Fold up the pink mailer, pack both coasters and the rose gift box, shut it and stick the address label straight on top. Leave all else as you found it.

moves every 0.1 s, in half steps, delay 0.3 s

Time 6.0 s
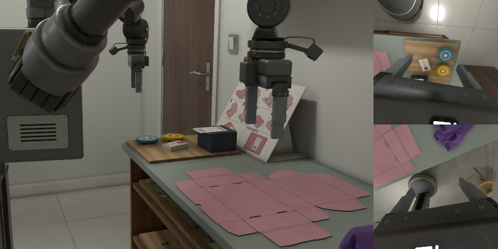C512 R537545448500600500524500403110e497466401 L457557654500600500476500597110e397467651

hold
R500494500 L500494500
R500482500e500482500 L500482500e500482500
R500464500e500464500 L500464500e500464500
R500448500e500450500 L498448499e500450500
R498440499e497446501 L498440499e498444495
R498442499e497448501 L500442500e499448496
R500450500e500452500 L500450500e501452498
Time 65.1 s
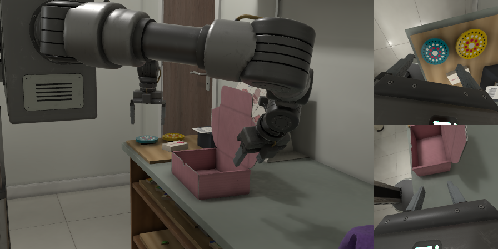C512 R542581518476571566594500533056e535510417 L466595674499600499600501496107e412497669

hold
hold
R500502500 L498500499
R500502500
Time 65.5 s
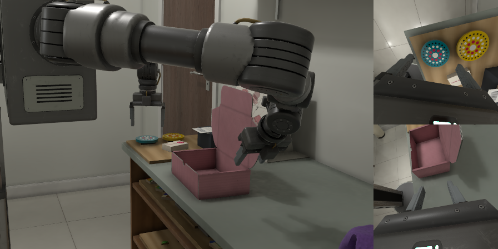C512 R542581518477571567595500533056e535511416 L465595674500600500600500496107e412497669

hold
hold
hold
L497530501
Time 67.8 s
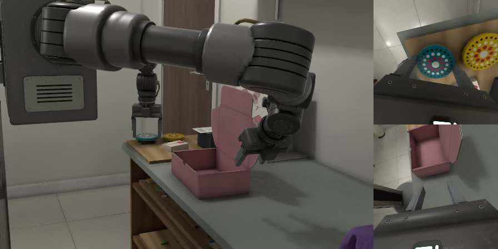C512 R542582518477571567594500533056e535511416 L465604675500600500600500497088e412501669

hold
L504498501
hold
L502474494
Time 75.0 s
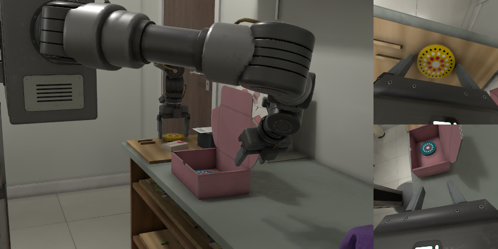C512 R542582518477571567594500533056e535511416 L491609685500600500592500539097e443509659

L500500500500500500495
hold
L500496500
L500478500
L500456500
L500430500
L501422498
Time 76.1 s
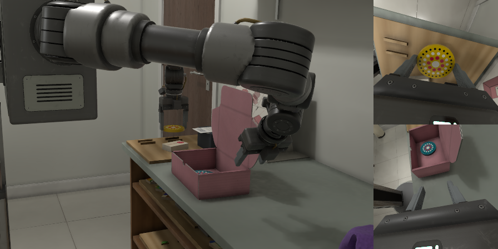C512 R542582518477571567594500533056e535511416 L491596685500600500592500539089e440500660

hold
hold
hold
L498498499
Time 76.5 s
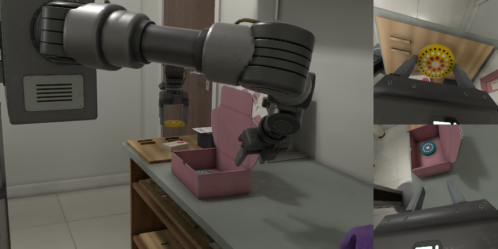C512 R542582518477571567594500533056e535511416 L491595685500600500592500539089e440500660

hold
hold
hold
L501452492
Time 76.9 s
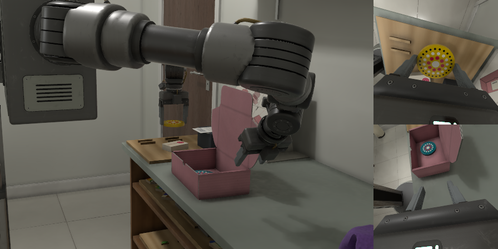C512 R542582518477571567594500533056e535511416 L490595685500600500592500539089e440500661

L504410476
L508402439
L508436401500502500500
L513474376e494476500
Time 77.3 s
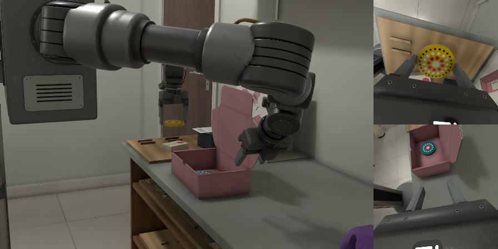C512 R542582518477571567594500533056e535511416 L491590685500600500592500539089e438495661

L516496366498504499500e511486493
L518510362497504501500
L518514360
L519514358500504500500
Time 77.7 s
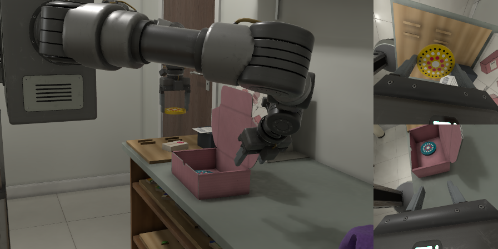C512 R542582518477571567594500533056e535511416 L493579663500600501593499538089e436489661

L522514362500504500500
L526512363498506499500
L529510366e576504450
L535508368e582492439
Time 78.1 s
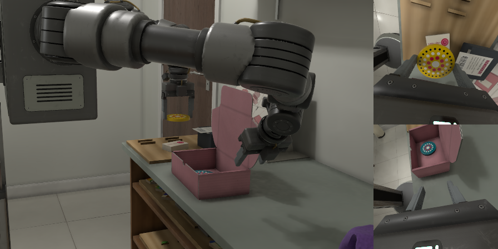C512 R542582518477571567594500533056e535511416 L496582640500600501593499536089e444491657

L540506366e592482422
L544504367e591488415
L547504368e589500408
L550512373500502500500e584514404
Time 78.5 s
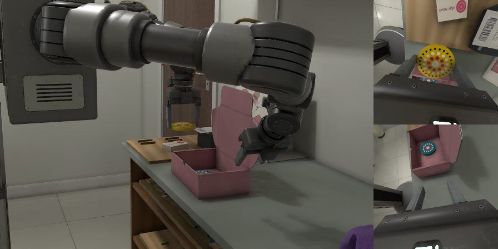C512 R542582518477571567594500533056e535511416 L502584615500600500594500534089e460490647

L547524381e575524405
L534562408e558548423
L521594438
L509608474
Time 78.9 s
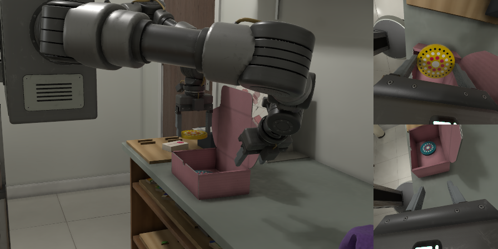C512 R542582518477571567595500533056e535511417 L513586588500600500594500533089e476491629

L503600492
L499576502
L499552502500500500512
L500526500
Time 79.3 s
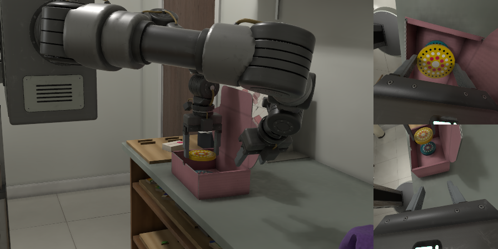C512 R542582518477571567595500533056e535511416 L516602579500600500594500533089e482505620

hold
hold
L499494502
L499470502
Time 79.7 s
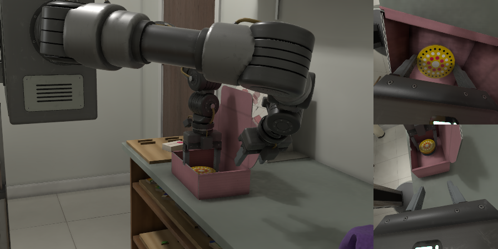C512 R542582518477571567594500533056e535511416 L516611580500600500594500533095e482510619

L499438502500500500497
L499402502
L495384509500498500500
L486388533500486500497
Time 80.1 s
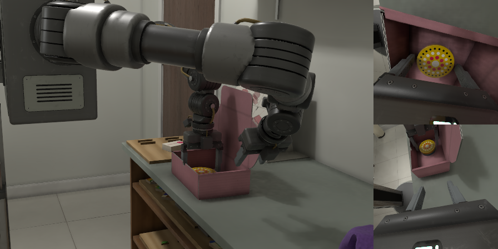C512 R542582518477571567594500533056e535511416 L516608580500600500594500533101e482507621

L476412557500472500495e462424550
L468446580499450502500e451444562
L468470588499434502500e445466568
L464490593499422502500
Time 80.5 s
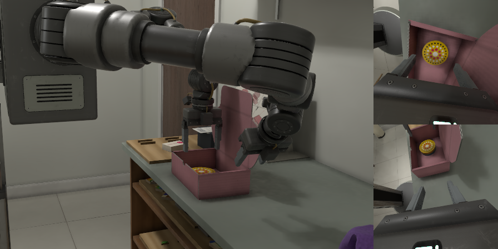C512 R542582518477571567594500533056e535511416 L514588583501600500593499538093e477493627

L464500591500422500496
L466502592500420500500
L466504592500422500500e441502556
L468502593502420501500e443496548
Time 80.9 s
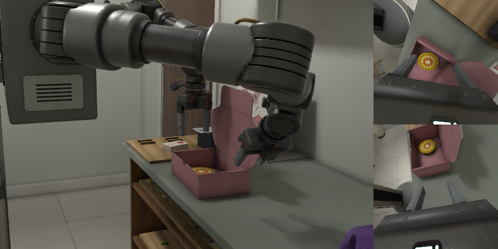C512 R542582518477571567594500533056e535511416 L508582600500600500568500573089e466490640

L468502593502422501496e442498546
L472502594500422500500
L476500595500422500500
L478500596500420500500
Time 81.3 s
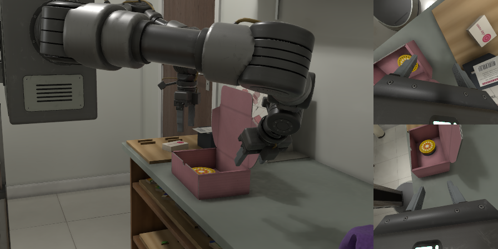C512 R542582518477571567594500533056e535511416 L501583619500600500517500599085e455490651

L480498595500422500496
L484502596500422500500
L487512593502426501500e466512520
L491550575502448501500e483526511
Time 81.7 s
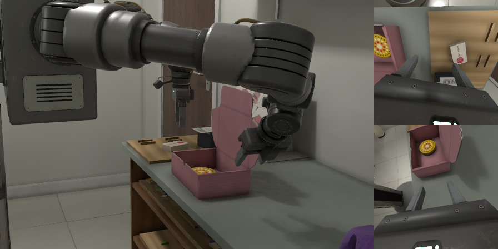C512 R542582518477571567594500533056e535511416 L497583635500600500471500596081e443492658

L492582554
L494572530
hold
L500504500501500498500
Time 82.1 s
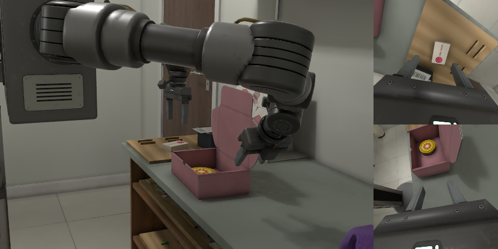C512 R542582518477571567595500533056e535511416 L494588651500600500435500576081e439497661

hold
hold
hold
hold
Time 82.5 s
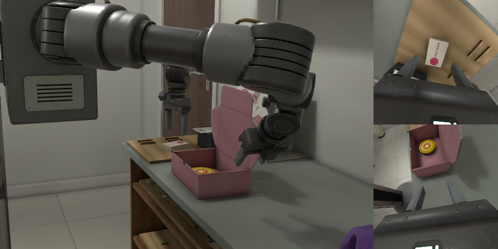C512 R542582518477571567594500533056e535511416 L494595654500600500434500575081e439500661

hold
L502500501
hold
hold
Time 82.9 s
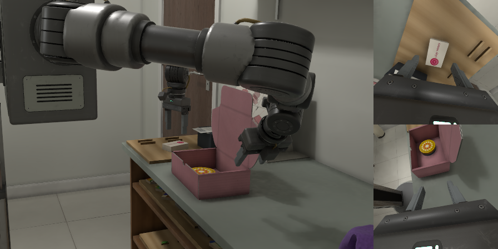C512 R542582518477571567594500533056e535511416 L494595654500600500434500575081e439500661

hold
L498532499
L496562501500502500495
L496582501
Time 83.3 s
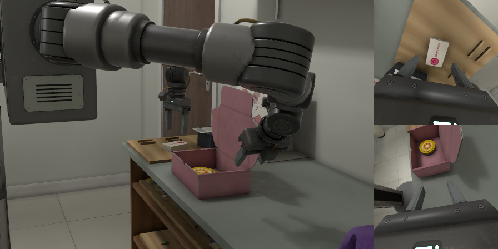C512 R542582518477571567594500533056e535511416 L494595654500600500434500575081e439500661

L499572502500500500500
L500548500500500500495
hold
L501502498500500500497
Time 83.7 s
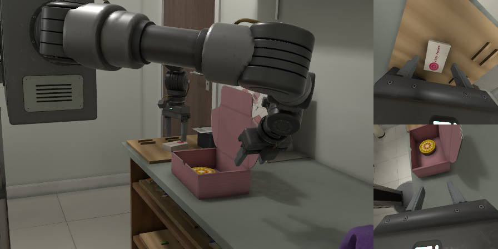C512 R542582518477571567595500533056e535511416 L494606654500600500435500576075e441508660

L500498500500500500495
L500498500500500500495
L500500500500500500495
L500500500500500500495
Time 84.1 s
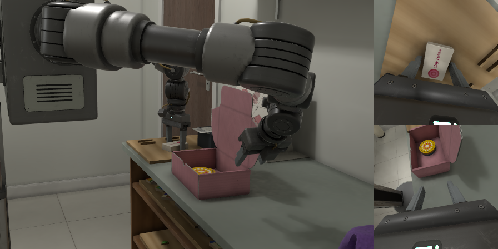C512 R542582518477571567594500533056e535511416 L494610654500600500435500576067e442510659

L500500500500500500495
L500498500500500500495
L500498500500500500495
L500500500500500500495
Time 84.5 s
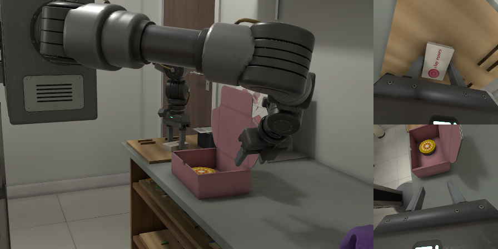C512 R542582518477571567594500533056e535511416 L494610654500600500435500576057e442510659

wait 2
L500496500
L500478500e497478501
L500454500
L500430500
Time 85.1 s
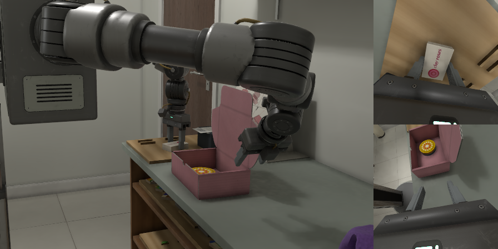C512 R542582518477571567594500533056e535511416 L494610654500600500435500576054e442510659

L498422499
L498442499
hold
hold
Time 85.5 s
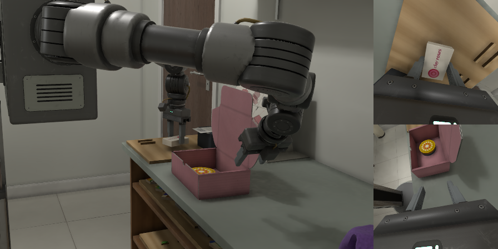C512 R542582518477571567594500533056e535511416 L494599654500600500435500576054e440502660

hold
hold
L501450492
L503406484500504500500
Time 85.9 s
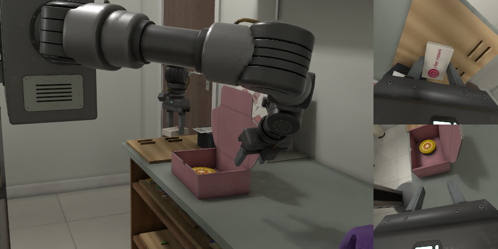C512 R542582518477571567594500533056e535511416 L494596654500600500435500576054e439501661

L506400470501520498500
L504436457500542500500e508444490
L505474453500564500500e520454484
L509490456499576502500e522466484
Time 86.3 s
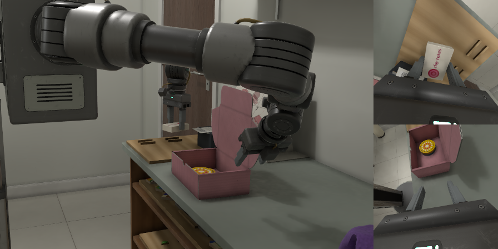C512 R542582518477571567594500533056e535511416 L494585652500600500436500577054e438494661

L506500458499580502500e519482488
L506502458500580500500e519488488
L506504458500580500500e519488488
L509504456498580499500e518498489
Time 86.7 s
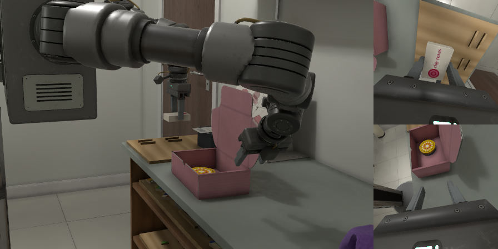C512 R542582518477571567594500533056e535511417 L496580644500600500472500596054e442487658

L508504458500580500500
L508506458500580500500
L510506459500582500500
L509508456498580499500
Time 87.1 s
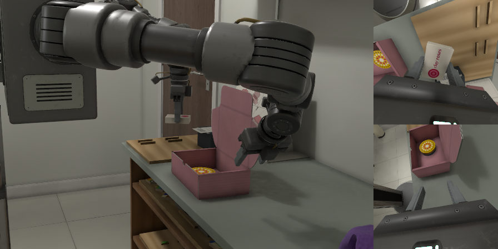C512 R542582518477571567594500533056e535511416 L497581636500600500524500597054e446486656

L509508455500578500500
L512506445500570500500
L523506419500550500500e555494457
L536506390500530500500e574496439
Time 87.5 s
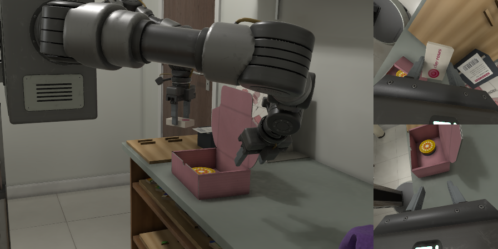C512 R542582518477571567594500533056e535511416 L499582628500600500570500571054e450486653

L544506371500516500500e585500424
L547504364500512500500e587504413
L548502366500510500500
L548502366500510500500
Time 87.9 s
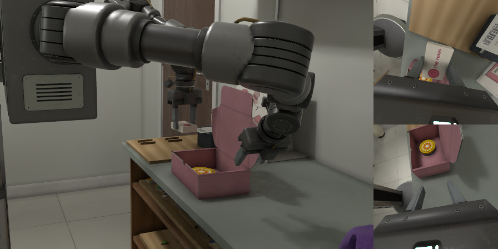C512 R542582518477571567594500533056e535511416 L503584612500600500588500547054e463486643

L549500369498512499500
L549502369498512499500e565510389
L547510370498512499500e559512385
L545524376500510500500
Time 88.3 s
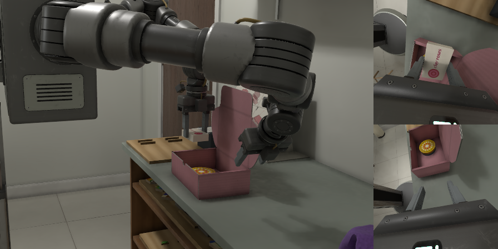C512 R542582518477571567595500533056e535511417 L513584587500600500591500541054e478487624

L535560404
L523594438501504498500
L509616474
L503610492499500497500
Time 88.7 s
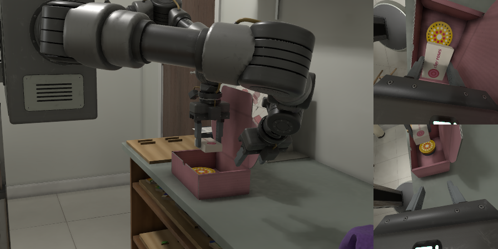C512 R542582518477571567594500533056e535511416 L522587563499600500594501534054e488492603

L499584504
L499556502500500500511e499536489
L499526502
hold
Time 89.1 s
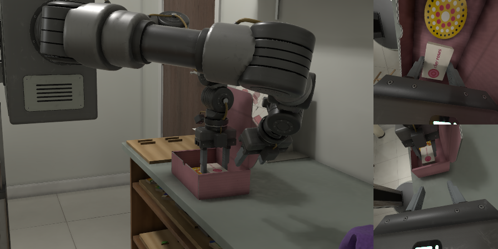C512 R542582518477571567595500533056e535511416 L524607557500600500594500533054e490508597

hold
L499494502
L499470502
L499438502
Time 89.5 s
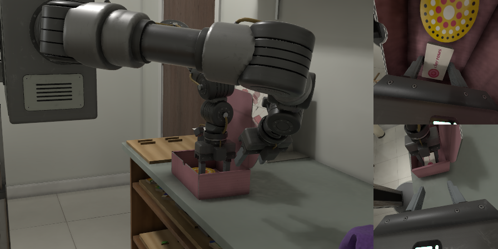C512 R542582518477571567594500533056e535511417 L524612557499600500594500533065e491509596

L500398500
L499372504498500499497
L493368525494500498500e478400552
R501492504502500501494 L483384556489500496500
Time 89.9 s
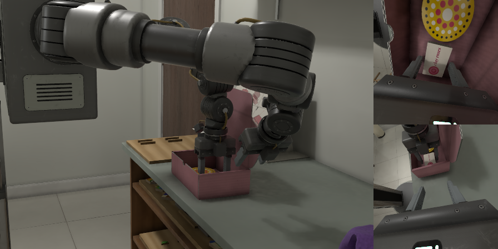C512 R542582518477571567594500533056e535511417 L524605557500600500594500533065e490502598

R515462530513500506500 L474420595477500494500
R529426558526500511488 L464456623465500490500
R539402579535500516500 L459484644460498488500
R538400585537500517494 L458494648458498488497e357530682
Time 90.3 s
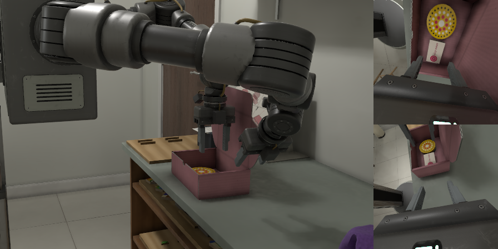C512 R543581518476570568594500533056e535511417 L522582563502600496594499533062e483486614

R530416593533500514500 L457494644458500488500e347532655
R517444599526500511496 L460492641458500488500e350534624
R494488610517500506500 L462492641458500488500e356538601
R476522612508500503496 L473494641458498488500e381536569
